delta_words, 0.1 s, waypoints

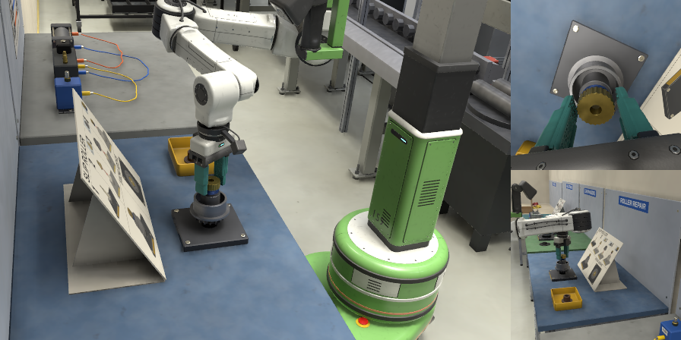R -47 689 1137, 0 100 0, -62 0 -78, 50. Base. Camera 816, 4 49 87, 100 -8 0

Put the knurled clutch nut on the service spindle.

R right 0 ccw 1 open 4 B500500500
